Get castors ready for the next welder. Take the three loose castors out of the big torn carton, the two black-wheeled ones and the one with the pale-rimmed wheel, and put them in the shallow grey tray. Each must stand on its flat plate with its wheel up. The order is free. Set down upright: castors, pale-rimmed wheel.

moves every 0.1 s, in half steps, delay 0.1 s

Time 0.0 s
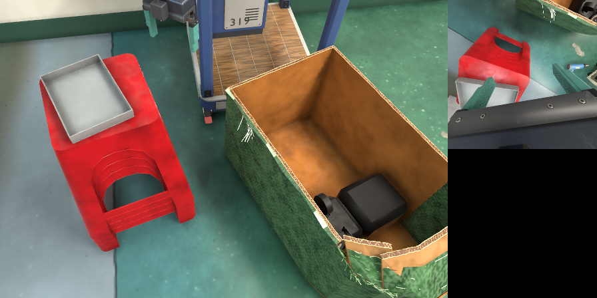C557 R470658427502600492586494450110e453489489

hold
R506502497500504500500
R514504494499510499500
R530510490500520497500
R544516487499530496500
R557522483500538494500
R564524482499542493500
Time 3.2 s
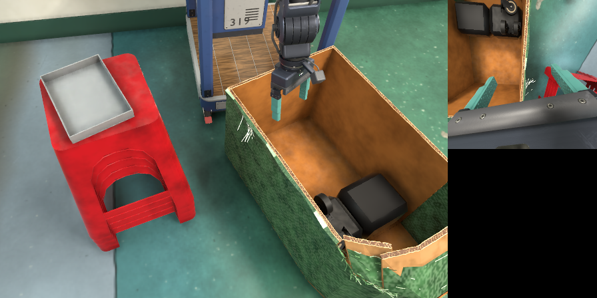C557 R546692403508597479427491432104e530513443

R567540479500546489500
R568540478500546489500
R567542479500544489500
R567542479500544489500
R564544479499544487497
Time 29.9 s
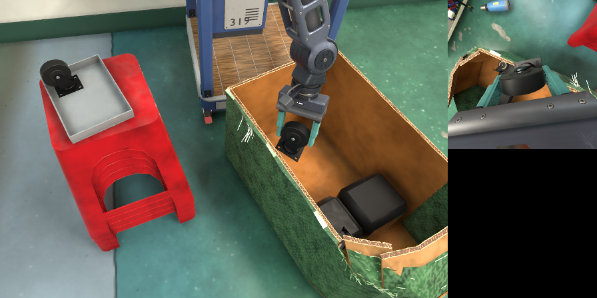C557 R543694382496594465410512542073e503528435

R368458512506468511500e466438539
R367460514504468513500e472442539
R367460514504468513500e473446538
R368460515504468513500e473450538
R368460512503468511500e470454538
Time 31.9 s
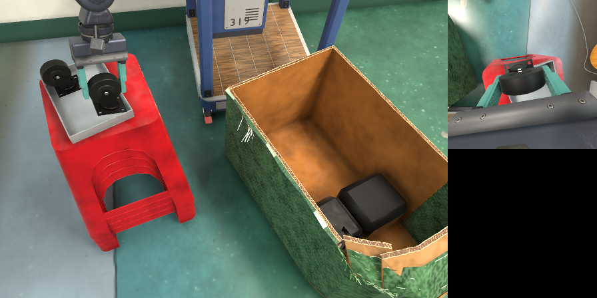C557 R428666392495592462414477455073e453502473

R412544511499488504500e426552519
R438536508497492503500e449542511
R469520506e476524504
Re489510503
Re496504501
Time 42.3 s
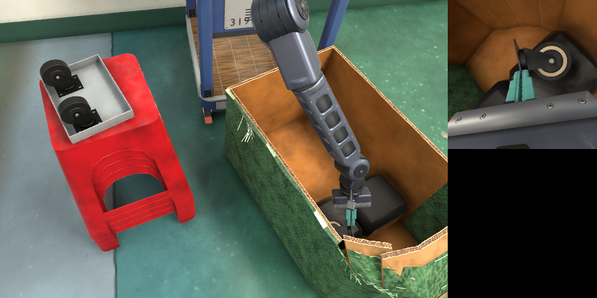C557 R608789362514587453402518503003e534641434

R511498511499546501500e549506510
R511500511500548500500e557502512
R511500511500548500500e559504514
R511502511500548500500
R511504514500546500500
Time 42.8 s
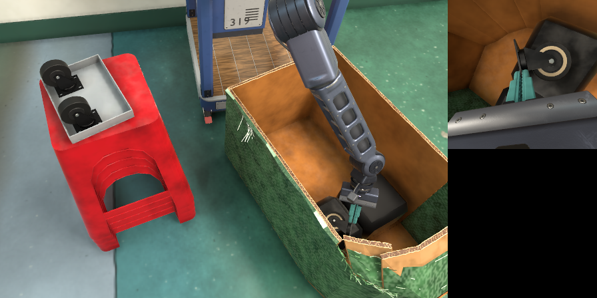C557 R610789364497587450409519537003e545641436

R510510513499542501500
R510514510499534501500
R506518506499524501519e539528526
R504514504500514500500e528518517
hold
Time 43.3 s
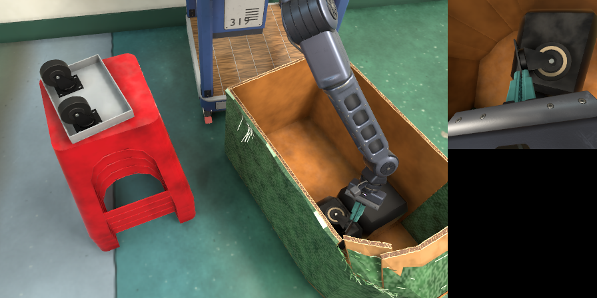C557 R612792366483587453424518562003e553647441

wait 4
R500500500
hold
hold
R503484508
R506468517499496501506
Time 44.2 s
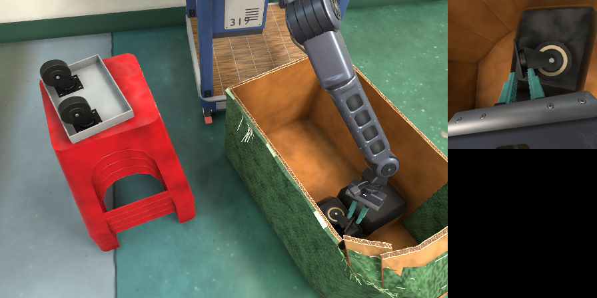C557 R612793367482587454425518564022e555648442

R501458524494486503500
R491464525490472504515
R480480523489462506500
R474492517489456506507
R476502513486454506500
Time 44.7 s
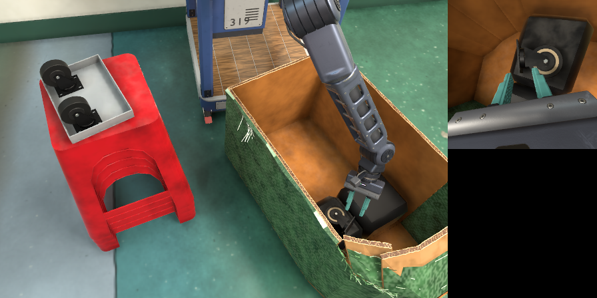C557 R611786371487584447417520553037e551638435

R476504510486454506508e469484486
R474506511486454506500
R473506510486456506508
R474506511486454506500
R474506511486454506507
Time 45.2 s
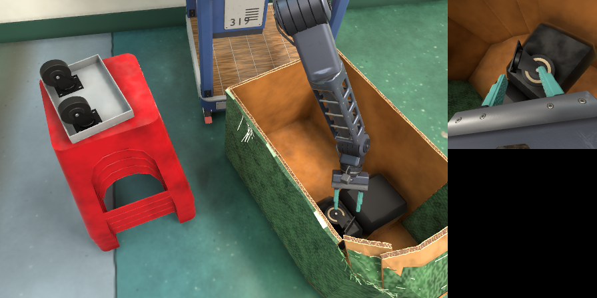C557 R605787374505577436403519516060e545633432

R474506511486454506500
R474506511486454506508
R476506513486454506500
R473506513486454506507e446508497
R476506515486454506500
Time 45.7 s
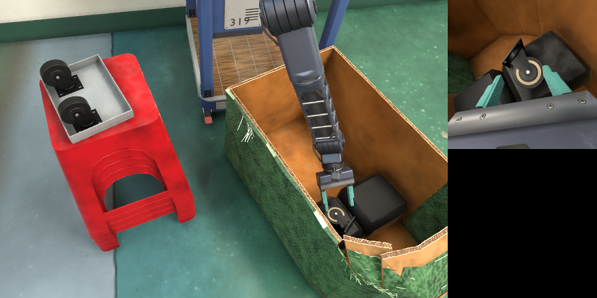C557 R600789376524571434403515480081e537633431

R473506513486456506507
R477506514486456506500
R477504514487458504503
R482504513489466503500
R484504510492476503500
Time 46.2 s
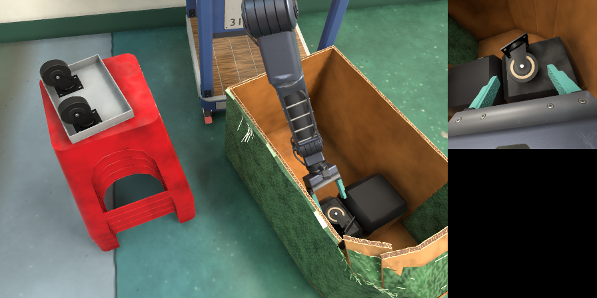C557 R595790379543565438415507448092e526635431

R494502506496486501500
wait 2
R500500500
hold
R501502499
R510510490500504500500
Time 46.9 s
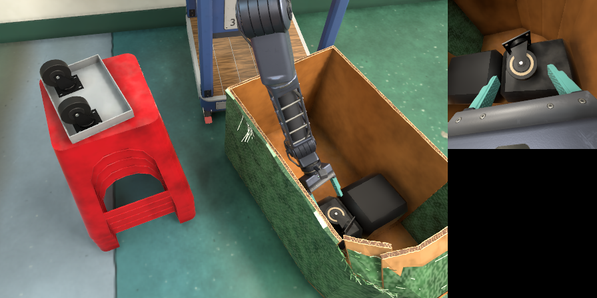C557 R593790380548564440419505441092e523636431

R518522479500506500500
R528534466
R533540456499504499500
R533542459
R526536463
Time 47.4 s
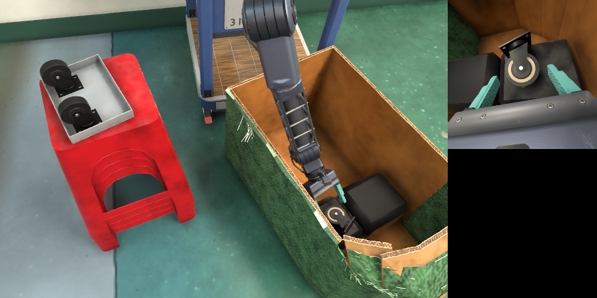C557 R598795375546564439418505443092e528642434

R516524479
hold
hold
hold
R500498500500500500466
hold
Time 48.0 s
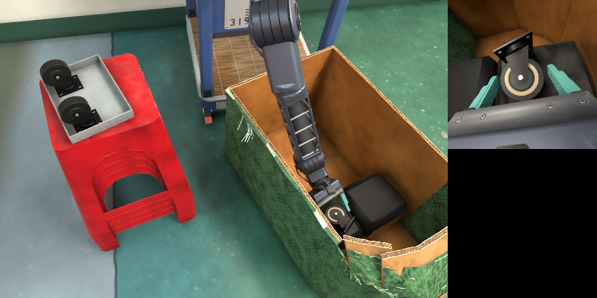C557 R601800370546563438417505444092e532649437

hold
hold
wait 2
R500500500501500501490
R501496499504500504490
R504492499508500511490
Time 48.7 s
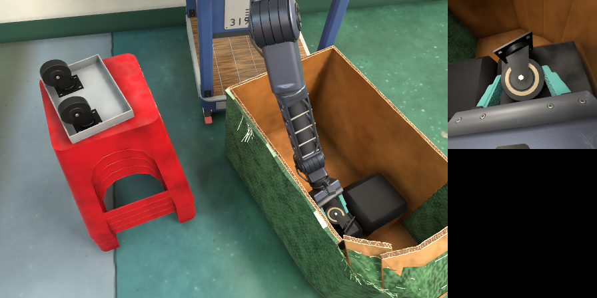C557 R601800370546564438417505444072e532649437

R506486497515500518500
R507480496523500526500
R506470494528500531500
R507456499530500535500
R504430504528498534500
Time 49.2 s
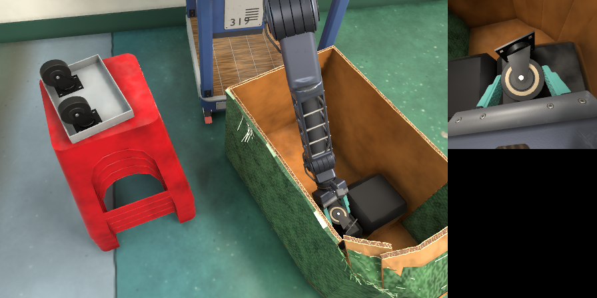C557 R602798370538574445417501444072e542638434

R500402508524496533500
R496380516521492530500
R493370521520490528500
R491364523520490526500
R491364523518490524500
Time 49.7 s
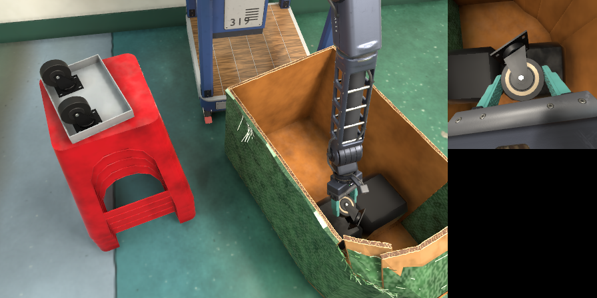C557 R602781372520590461420492441072e569607432

R491362523518490524500
R490364524518490524500
R483362525517490526500
R476364527518488527500
R466366528517486528500
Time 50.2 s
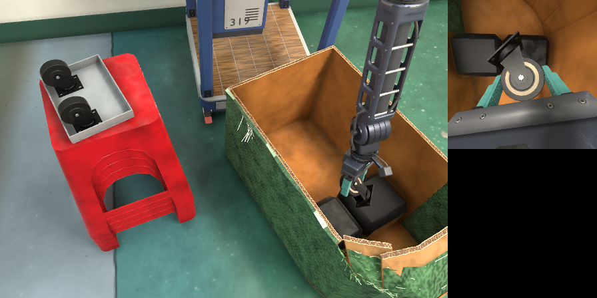C557 R600749377504597476427486433072e584576438

R455370528517484528500
R439376529517482528500
R422382529517480528500e524406541
R408392529515478530500e518416538
R399402529515476530500
